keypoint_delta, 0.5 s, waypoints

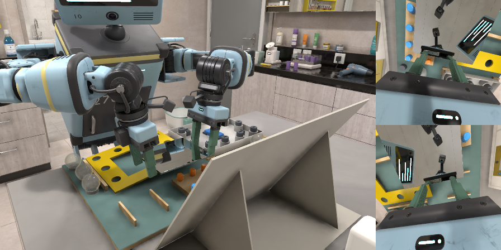R -103 332 582, 12 99 10, 60 1 -80, 58. L 40 336 691, -12 99 -10, -60 1 80, 57. Base. Camera 420, 0 37 93, 100 0 0

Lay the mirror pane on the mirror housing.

R545496595508499499504498507 L540495590499498495494499502
